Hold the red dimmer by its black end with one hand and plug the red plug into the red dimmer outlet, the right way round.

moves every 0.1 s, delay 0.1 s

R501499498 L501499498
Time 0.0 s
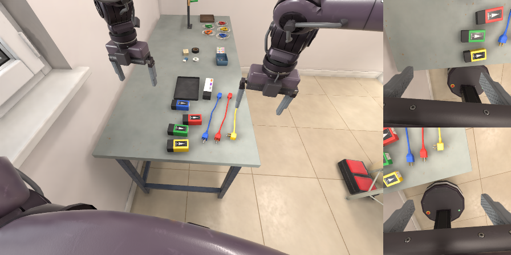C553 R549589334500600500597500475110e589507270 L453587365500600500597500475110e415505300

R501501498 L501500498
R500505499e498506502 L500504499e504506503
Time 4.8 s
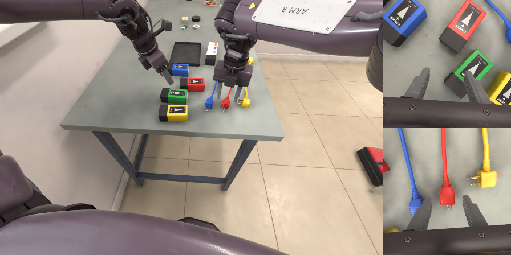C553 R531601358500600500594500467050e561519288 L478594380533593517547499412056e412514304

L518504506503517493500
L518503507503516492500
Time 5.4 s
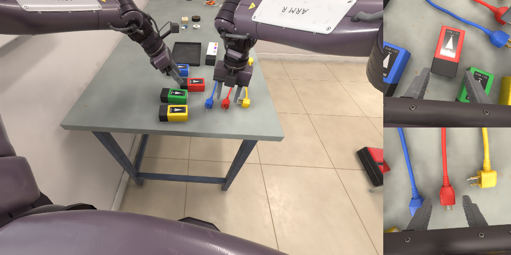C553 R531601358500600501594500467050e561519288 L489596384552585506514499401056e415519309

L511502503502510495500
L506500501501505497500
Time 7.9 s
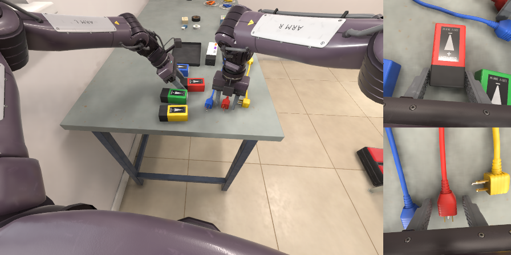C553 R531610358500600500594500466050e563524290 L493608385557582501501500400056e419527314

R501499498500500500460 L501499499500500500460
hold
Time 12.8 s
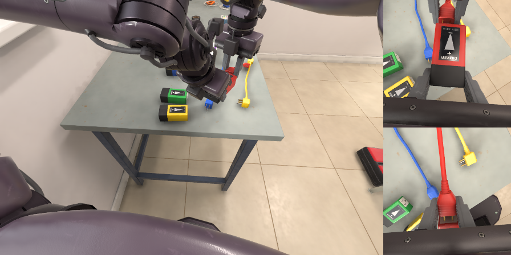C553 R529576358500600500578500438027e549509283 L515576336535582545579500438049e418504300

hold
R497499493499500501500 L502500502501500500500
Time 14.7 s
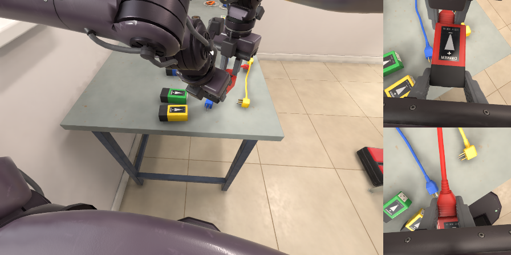C553 R527576355499600500579500438027e551507282 L515575336535582545579500438049e418503300

R504501501 L500500498
R505507499501501499500 L503506498
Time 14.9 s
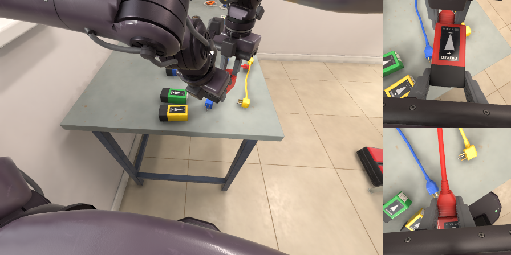C553 R527576356499600500579500438027e551508282 L515575336535582545579500438049e418503300

R506516498 L505515498500500500500e506509511
R505528498 L504526498e507517518
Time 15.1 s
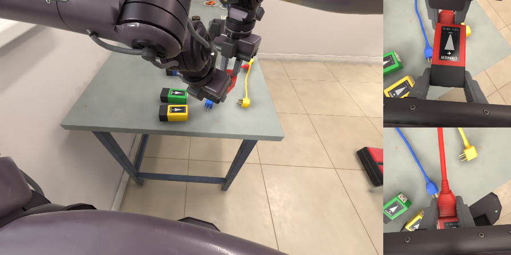C553 R528578356500600500579500438027e554509283 L516578336535582545579500438049e420505302

R503537498 L503535499500500500500e507523521
R502541499e518532517 L501540500e507527522
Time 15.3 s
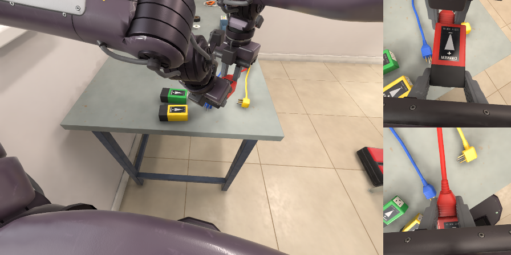C553 R528583355500600500578500438027e556510284 L516583336535582545579500438049e420507304

R501541498e516536517 L500540499e506529521
R501538498e512533514 L500537499e505529518
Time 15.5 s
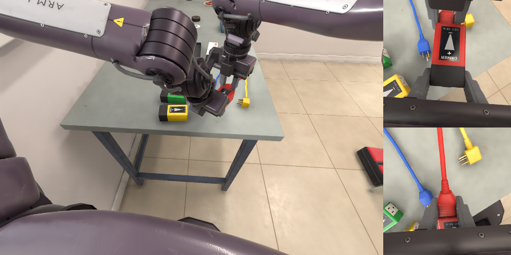C553 R529592355500600500578500438027e561516287 L516592336535582545578500438049e421513309

R501534497e508529510 L500533498e505527516
R501524497e504521507 L500523498e504520511
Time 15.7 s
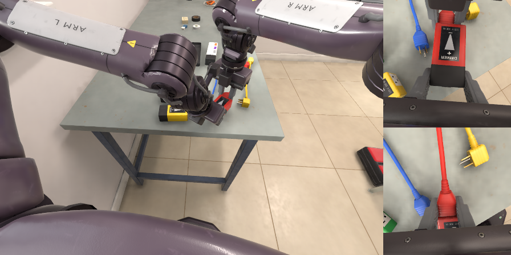C553 R529601355500600500578500438027e564523290 L516600336536582545578500438049e422519312

R501514498e501513504 L500513499e503512506
R501506498 L500504499
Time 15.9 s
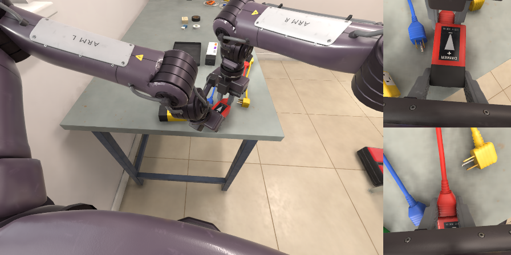C553 R529607355500600500578500438027e566528291 L516606336536582545578500438049e423524315

hold
hold
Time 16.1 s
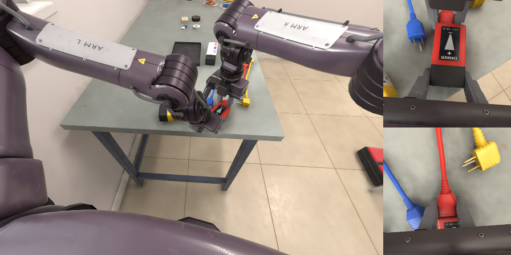C553 R529608355500600500578500438027e566529292 L516608336536582545578500438049e423525315

hold
R501501499500500500515 L500500499500499500515
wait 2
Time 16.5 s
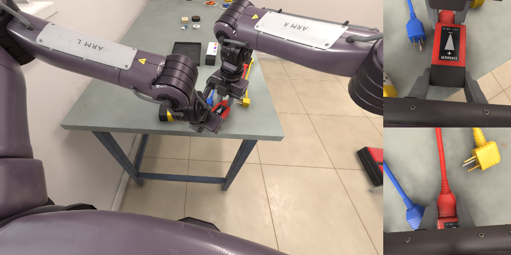C553 R529608355500600500578500438027e566529292 L516608336535582545578500438049e423525316

hold
hold
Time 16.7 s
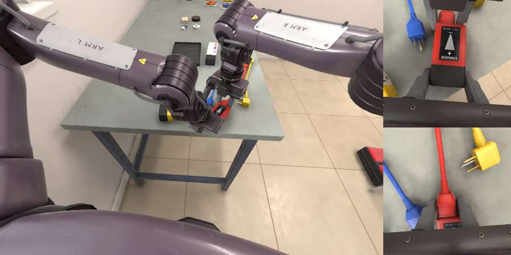C553 R529609355500600500578500438042e566529292 L516608336535582545579500438064e423525315

L500499499
R500493498 L500494499
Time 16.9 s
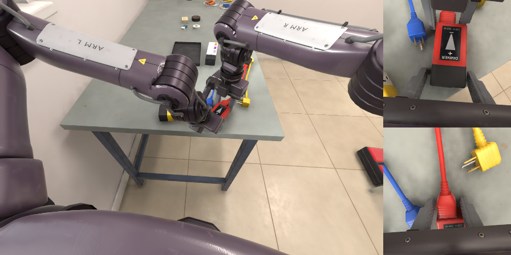C553 R529609355500600500578500438042e566529292 L516608336535582545579500438064e423525315

R500485498 L501486499
R501477499e490484497 L500477497
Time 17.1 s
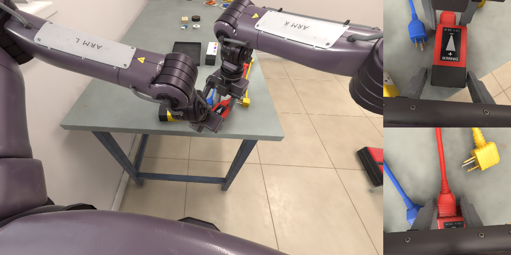C553 R529607355500600500578500438042e566529291 L516606336535582545579500438064e423524315

R502470501e485476493 L498469496
R504465504e481475492 L496465494
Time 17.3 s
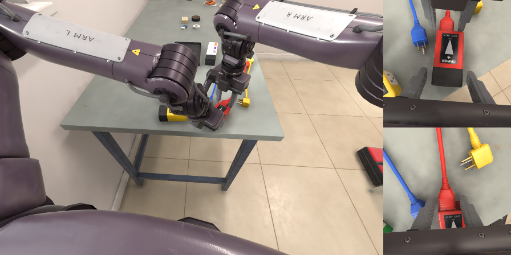C553 R529602355500600500578500438042e565525290 L516601336535582545579500438064e422522314

R506464506e477479493 L494464491
R508467508e475485494 L494467490
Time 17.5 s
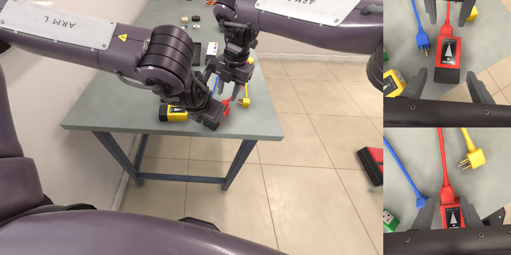C553 R531592357500600500578500438042e559517288 L514591334535582545579500438064e419517310

R508472508e475491496 L494473490
R506481505e481496499 L496481493
